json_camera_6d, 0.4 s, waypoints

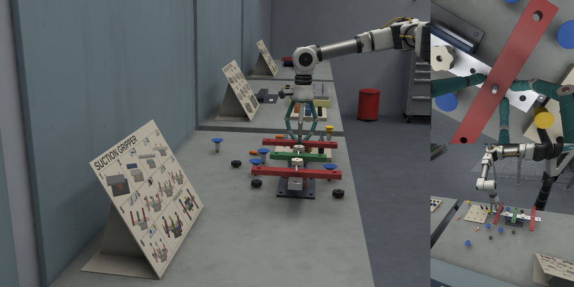R 301 -8 1815, -1 97 23, 19 -23 95, 35, tips 0 -36 199, 13 12 196, -14 12 196. Base. Camera 603, 0 -96 -27
{"arm": {"position": [0.301, -0.008, 1.815], "rotation": [-0.981, -0.059, 0.184, 0.193, -0.228, 0.955], "gripper": 0.035, "thumb": [0.000, -0.036, 0.199], "index": [0.013, 0.012, 0.196], "middle": [-0.014, 0.012, 0.196]}, "base": [0.000, 0.000, 0.000]}

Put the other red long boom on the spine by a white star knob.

{"arm": {"position": [0.301, -0.009, 1.815], "rotation": [-0.981, -0.055, 0.185, 0.193, -0.227, 0.955], "gripper": 0.072, "thumb": [0.000, -0.044, 0.199], "index": [0.035, 0.020, 0.199], "middle": [-0.035, 0.021, 0.199]}, "base": [0.000, 0.000, 0.000]}
